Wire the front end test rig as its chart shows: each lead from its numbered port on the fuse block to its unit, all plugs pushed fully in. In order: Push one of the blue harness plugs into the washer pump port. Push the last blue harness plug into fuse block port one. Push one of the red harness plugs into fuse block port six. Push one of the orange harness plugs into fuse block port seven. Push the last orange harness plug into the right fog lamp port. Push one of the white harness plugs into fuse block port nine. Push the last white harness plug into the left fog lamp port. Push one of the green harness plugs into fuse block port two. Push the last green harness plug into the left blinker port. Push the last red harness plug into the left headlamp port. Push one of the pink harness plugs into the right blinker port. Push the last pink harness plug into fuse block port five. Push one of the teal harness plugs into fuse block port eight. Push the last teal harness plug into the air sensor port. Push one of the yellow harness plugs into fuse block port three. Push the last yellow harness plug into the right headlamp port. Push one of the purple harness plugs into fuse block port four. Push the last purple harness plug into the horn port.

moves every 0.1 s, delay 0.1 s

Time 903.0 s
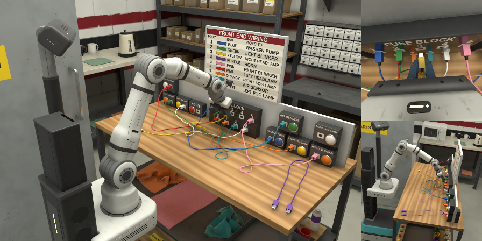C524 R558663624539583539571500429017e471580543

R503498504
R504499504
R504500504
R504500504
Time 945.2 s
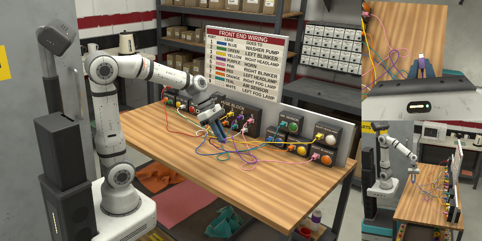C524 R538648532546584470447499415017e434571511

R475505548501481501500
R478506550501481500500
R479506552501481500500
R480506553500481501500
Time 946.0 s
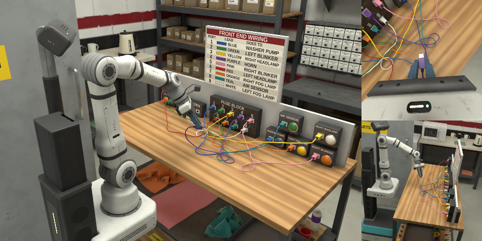C524 R519653574554584499500499400017e433571506

R480506553501481501500
R481507553501482501500
R483508554501482500500
R486508554501483500500
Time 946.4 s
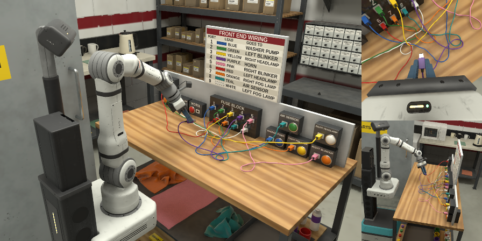C524 R510656596552584514526499404017e438570512

R489508553500485501500
R491509553500486501500
R492509553501486500500
R493509551501487500500
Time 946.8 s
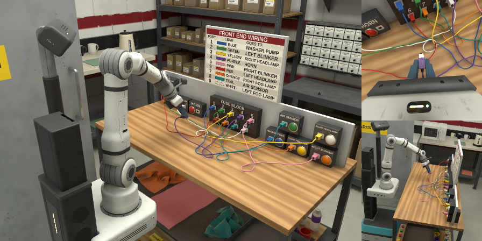C524 R505660618548584525547499412017e444571524

R494509550501487500500
R498512550501488500500
R501513548501489500500
R507516544501491500500
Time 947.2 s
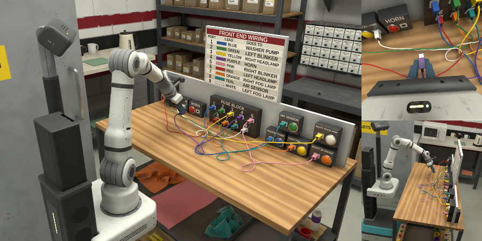C524 R502664639542584533562500422017e448574539

R513518540501493500500
R519518535501495500500
R522517531500496500500
R523515528
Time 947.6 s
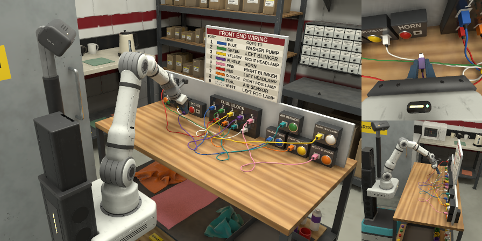C524 R508671655539584538569500428017e454580554

R522513525501499500500
R519510519
R514506513
R507502507
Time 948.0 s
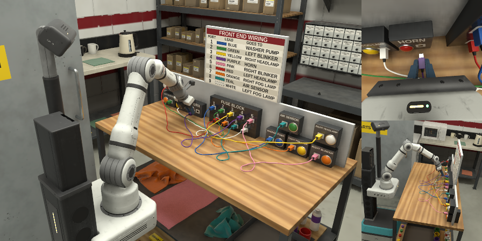C524 R516676665538584539571501429017e460587564

hold
hold
hold
hold
R502500501
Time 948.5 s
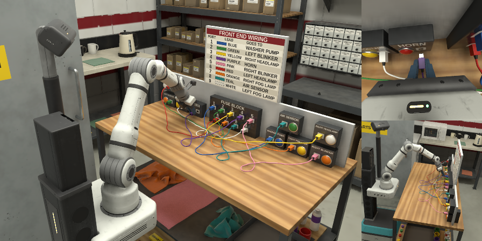C524 R517677666538584539571501429017e461588566

R503499503
R504499504
R504499504
R504500504
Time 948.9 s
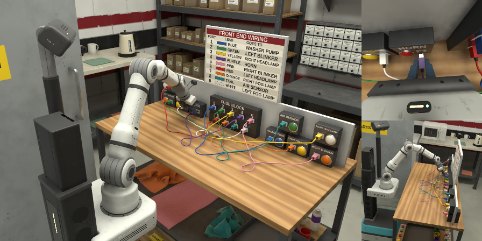C524 R518676667538584539571501429017e462589567

R505499504
R504499504
R504500504
R504500504
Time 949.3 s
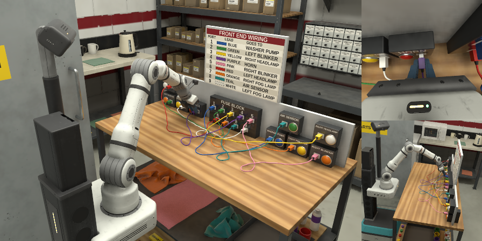C524 R520676669538584538571501429017e463590568

R505500505
R506500505
R506500506
R507500507
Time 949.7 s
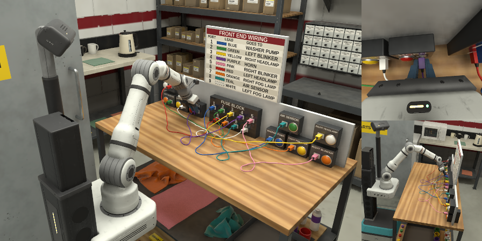C524 R521676670537585538571500429017e464592570

R509500508
R508500507
R500500501501500499500
hold
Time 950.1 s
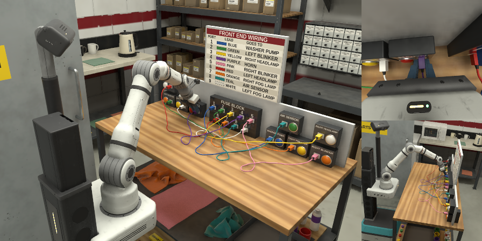C524 R522676670537585537571500429017e465593571

hold
R501500501
hold
hold
R500500500
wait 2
R499500500500500500512
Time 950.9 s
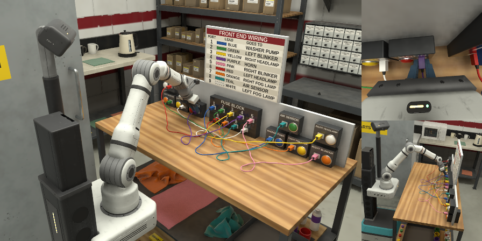C524 R522676670538584538571500429017e464592570

hold
hold
hold
R497495496
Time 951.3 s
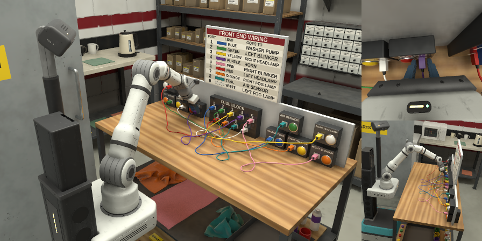C524 R522677670538584538571500429029e464592570

R492487491
R483478483
R475473475499500500500
R469471470498500501500
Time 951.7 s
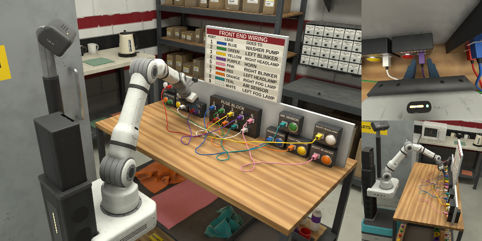C524 R518672667538584538571501429029e461588565

R465473466498500502500
R463476465498500502531
R462477463497500502500
R462479463497500503500
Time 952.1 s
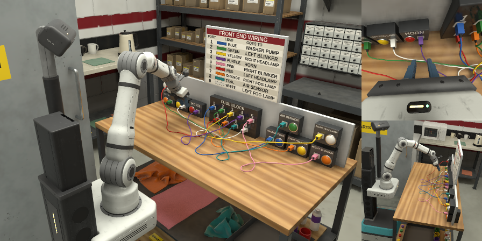C524 R504660653537585537571500429029e452578550

R462480463497500503500
R462480463497500503500
R461479463497500503500
R464480465497500503500
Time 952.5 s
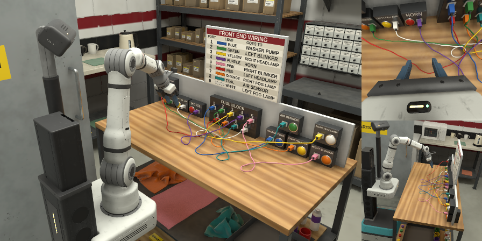C524 R488652637534588534571500429058e444572532

R467483468497500503500
R474487475
R481490482
R489494489498500501500
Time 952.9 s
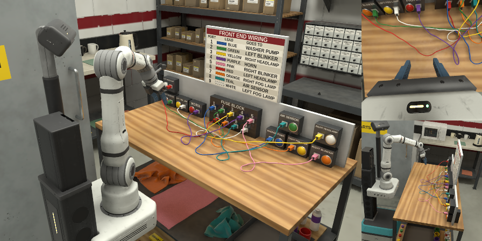C524 R475644623531590531571500429060e440570517

hold
R499500500
hold
hold
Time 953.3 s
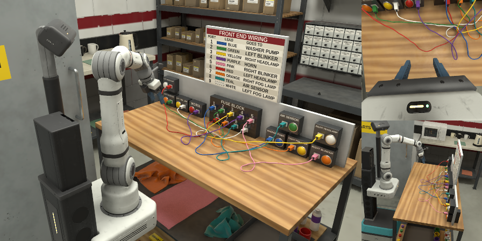C524 R472643621531590530571499429060e439570514

hold
hold
hold
hold
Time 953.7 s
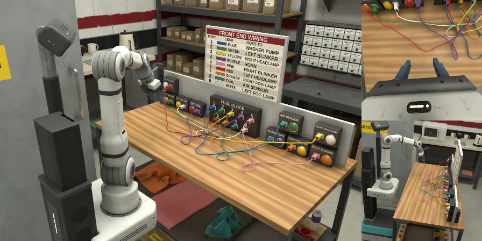C524 R472643621531590530571499429060e439570514

hold
hold
hold
hold
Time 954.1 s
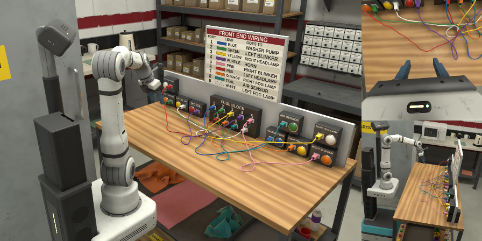C524 R472643621531590530571499429060e439570514

done
